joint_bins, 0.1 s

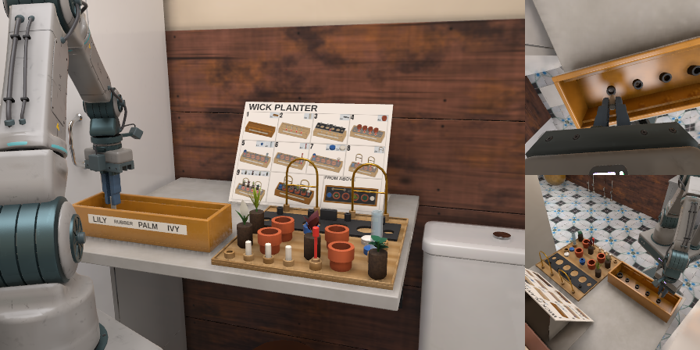R joints -51 28 -5 101 3 52 33, 404 372 83, -1 -1 -100, 21 -98 1, 11. Torso joints 491. Camera -190 -641 427, 72 65 -25, 67 -75 -2

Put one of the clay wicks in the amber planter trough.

128 129 128 129 128 126 128 1 128
